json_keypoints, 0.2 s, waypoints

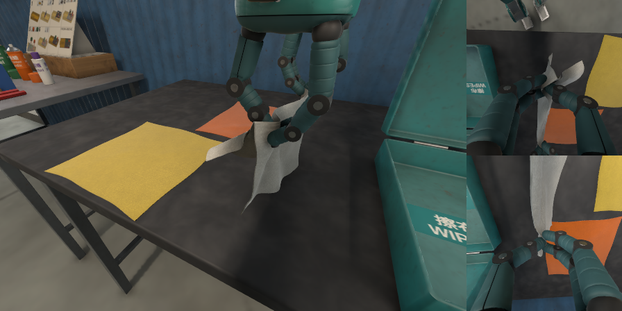R 539 -123 148, 1 0 -100, 47 88 1, 0, tips 0 -6 142, 12 5 144, -12 3 145. L 383 -45 147, 0 0 -100, 47 88 -1, 0, tips 0 8 142, 12 -3 145, -12 -2 145. Base. Head 0 34. Camera 197 0 240, 82 0 -57, 0 -100 0
{"right": {"points": [536.8, -123.6, 268.0, 533.8, -131.8, 147.9, 543.3, -114.2, 148.1], "thumb": [0.0, -6.2, 141.7], "index": [11.5, 4.6, 143.8], "middle": [-11.5, 3.0, 144.7]}, "left": {"points": [383.4, -44.6, 266.6, 387.8, -36.4, 146.6, 378.4, -54.0, 146.7], "thumb": [0.0, 8.1, 141.7], "index": [11.5, -3.4, 144.6], "middle": [-11.5, -2.3, 144.5]}, "base": [0.0, 0.0, 0.000], "head": [-0.002, 0.602]}

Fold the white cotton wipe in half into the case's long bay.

{"right": {"thumb": [0.0, 14.5, 129.3], "index": [11.5, -11.2, 135.5], "middle": [-11.5, -17.0, 133.6]}, "left": {"thumb": [0.0, -12.0, 130.3], "index": [11.5, 15.2, 134.2], "middle": [-11.5, 16.4, 134.1]}, "base": [-2.7, -6.5, 0.000]}
